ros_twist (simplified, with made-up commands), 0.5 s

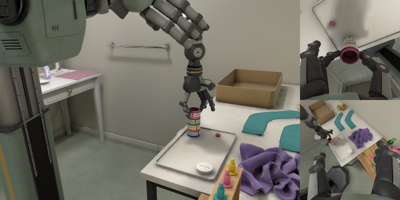R 498 -180 444, 50 56 -66, 68 -73 -10, 126, tips 0 -75 145, 23 74 147, 0 74 147, -23 74 147. L 519 206 110, 1 -1 -100, -70 -72 0, 44, tips 0 32 144, 23 -79 145, 0 -30 146, -23 -78 145. Camera 584 -709 473, -24 91 -33, 97 24 -4

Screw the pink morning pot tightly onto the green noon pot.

right_twist: {linear: {x: 0.001, y: 0.000, z: 0.000}, angular: {x: 0.00, y: 0.00, z: 0.00}}
right_gripper: {position: 0.126}
right_thumb: {thumb_x: 0.000, thumb_y: 0.000, thumb_z: 0.000}
right_index: {index_x: 0.000, index_y: 0.000, index_z: 0.000}
right_middle: {middle_x: 0.000, middle_y: 0.000, middle_z: 0.000}
right_ring: {ring_x: 0.000, ring_y: 0.000, ring_z: 0.000}
left_twist: {linear: {x: 0.000, y: 0.001, z: 0.014}, angular: {x: 0.00, y: 0.00, z: 0.00}}
left_gripper: {position: 0.032}
left_thumb: {thumb_x: 0.000, thumb_y: 0.054, thumb_z: 0.017}
left_index: {index_x: 0.000, index_y: 0.000, index_z: 0.000}
left_middle: {middle_x: 0.000, middle_y: -0.075, middle_z: 0.030}
left_ring: {ring_x: 0.000, ring_y: 0.000, ring_z: 0.000}
